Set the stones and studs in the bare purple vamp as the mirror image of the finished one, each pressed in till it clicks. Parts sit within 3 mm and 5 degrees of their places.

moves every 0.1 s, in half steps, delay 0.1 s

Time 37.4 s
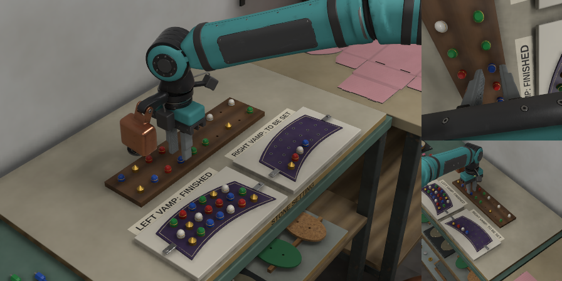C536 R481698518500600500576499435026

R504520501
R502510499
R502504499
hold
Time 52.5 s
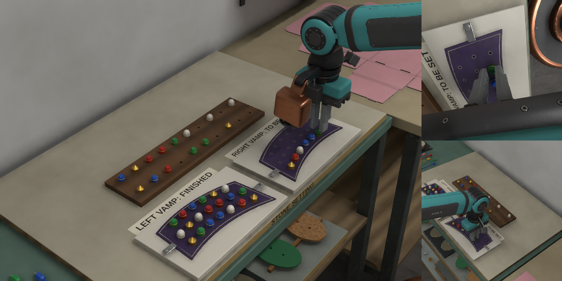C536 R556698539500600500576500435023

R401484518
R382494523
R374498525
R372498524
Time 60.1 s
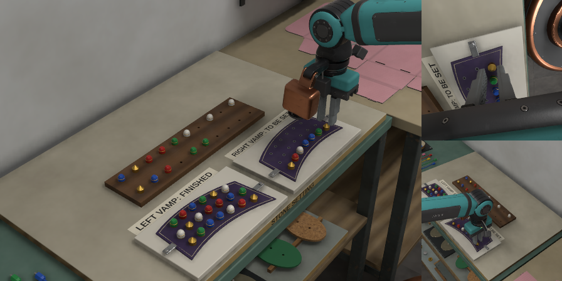C536 R561697543500600500576500435003

hold
R500500500
R500508500
R501518498
R501528498
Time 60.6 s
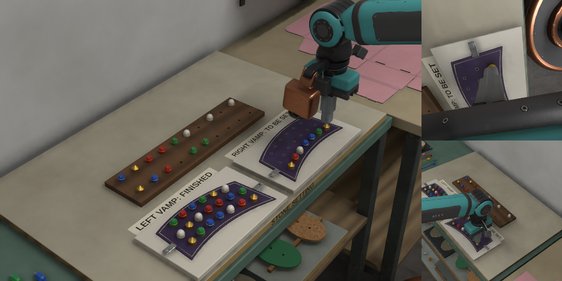C536 R561697543500600500576500435000

R501534498
R502528499
hold
hold
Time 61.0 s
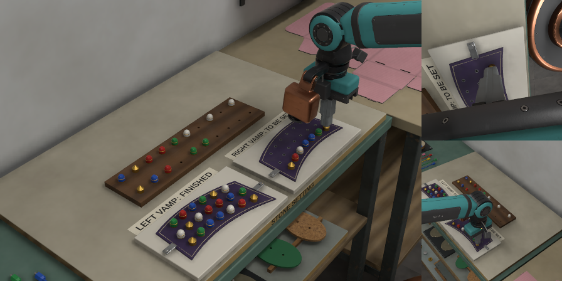C536 R561699543500600500576500435000

hold
R502504499
R499484498500500500526
R480474496
R455468491
R419472486
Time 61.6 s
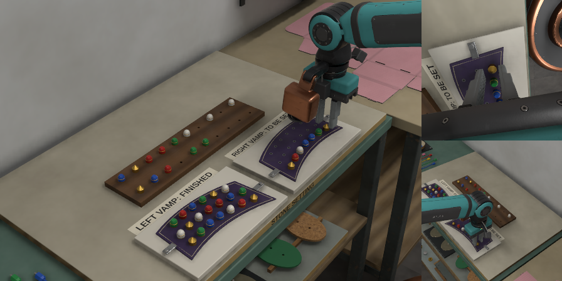C536 R560697543500600500576500435026

R386484483
R366494479
R356498478500500500500
R353498477
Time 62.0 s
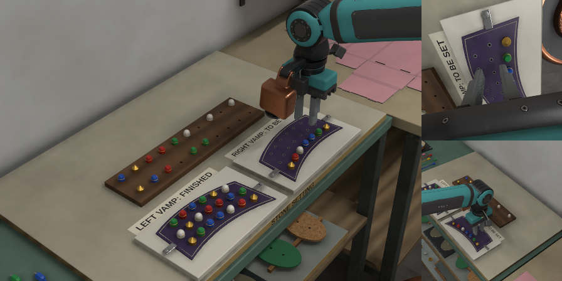C536 R547695541500600500576500435026

R353498477
R351498476
R351498476
R350500478
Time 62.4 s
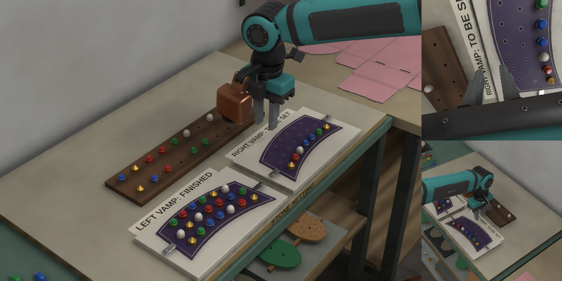C536 R522695537501600500576500435026

R354504479
R374512481
R398518484
R436516489
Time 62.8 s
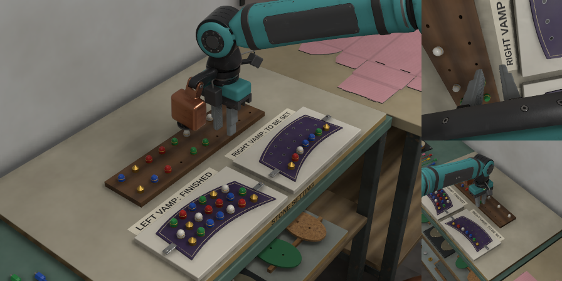C536 R502696534501600500576500435026

hold
hold
hold
hold
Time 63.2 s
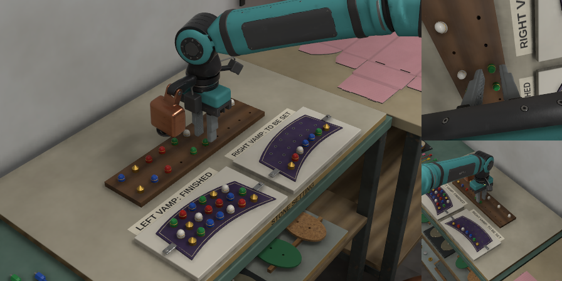C536 R494698533500600500576500435026

R502512501
R502524501
R502526501
R502520501
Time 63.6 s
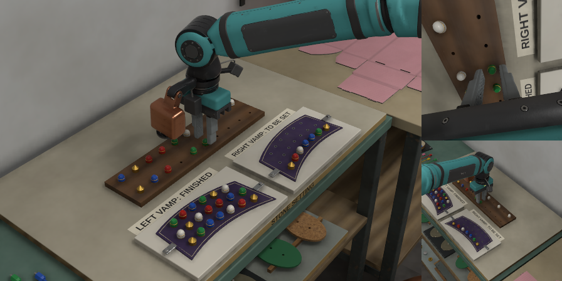C536 R494700533500600500576500435026

hold
hold
hold
R502498499500500500474
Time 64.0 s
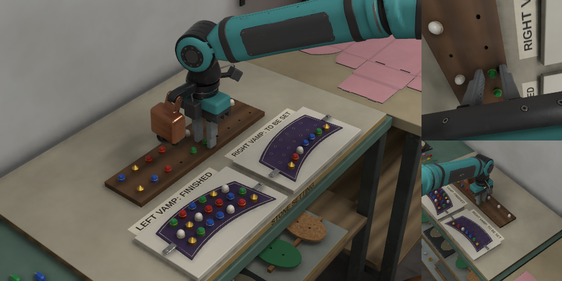C536 R494702533500600500576500435026

hold
hold
hold
R502494499
R502478499
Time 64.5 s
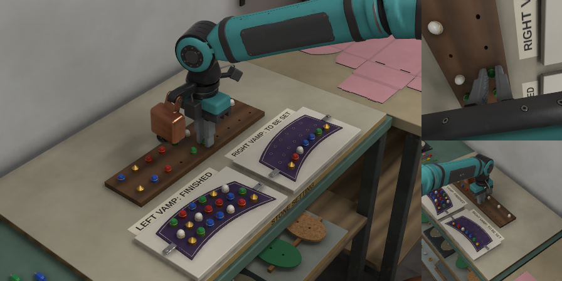C536 R494702533500600500576500435013

R507460498
R522446490
R544444480
R574458464
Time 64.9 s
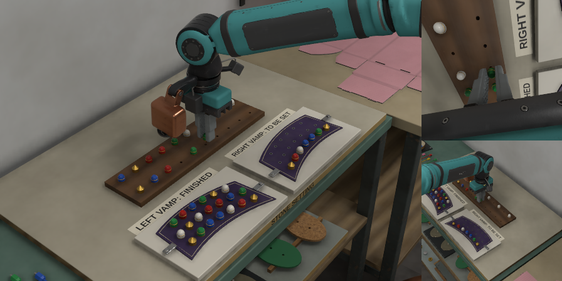C536 R495697532500600500576500435013

R600474451
R618488441
R627494438
R630498437
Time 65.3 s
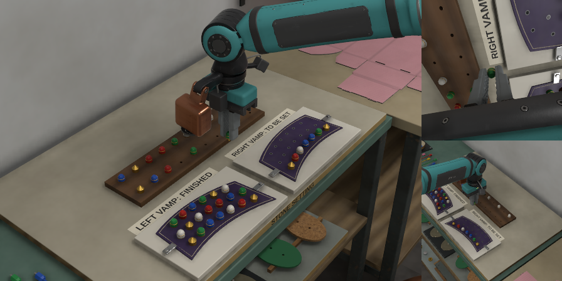C536 R512693524500600500576500435013

R627502438
R610506445
R590510456
R559508472
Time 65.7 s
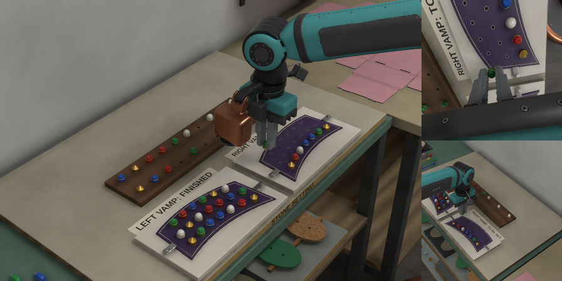C536 R528694517500600500576500435013

hold
hold
hold
hold
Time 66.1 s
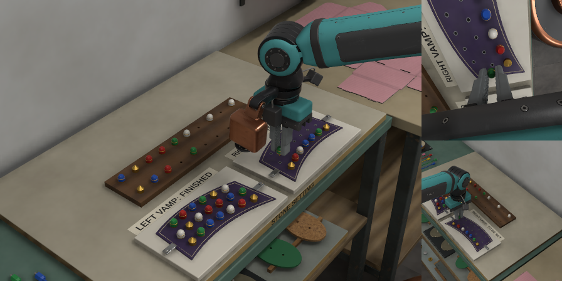C536 R533695514500600500576500435013

R503512497
R503524497
R503532497
R501528498
R501522498
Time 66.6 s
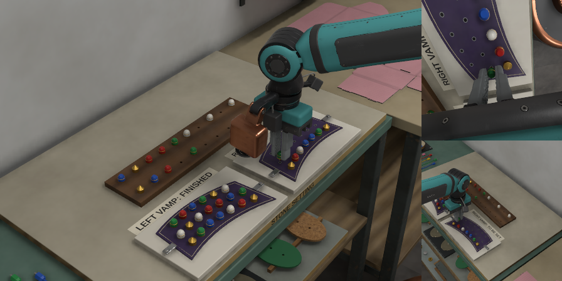C536 R533699514500600500576500435013

R501518498
hold
hold
hold
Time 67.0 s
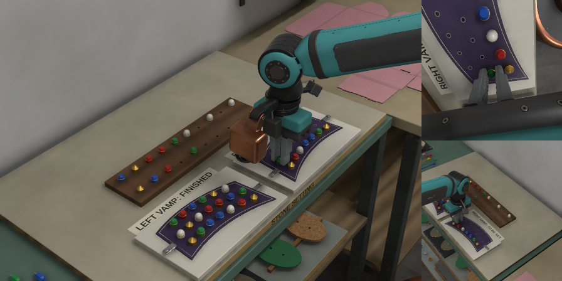C536 R533701514500600500576500435013

R501502498500500500510
R502502499500500500505
hold
R503500497
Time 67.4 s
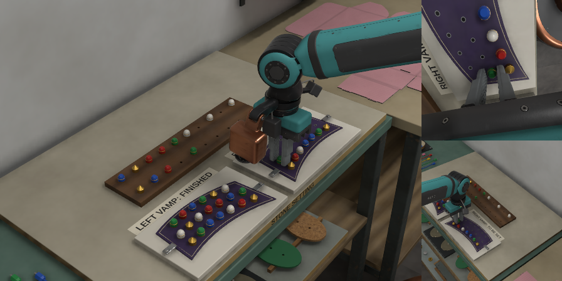C536 R533702514500600500576500435018

R502494499
R501482498
R501468498
R501466498
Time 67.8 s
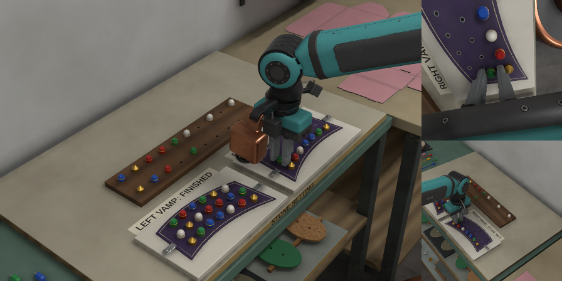C536 R533701514500600500576500435018

R502470499
R502482501
hold
hold
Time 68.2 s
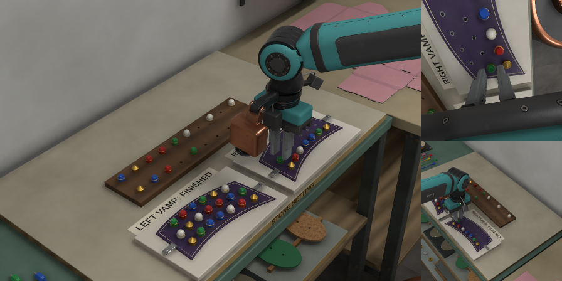C536 R533697514500600500576500435018

R501496498500500500482
R502498499
hold
hold
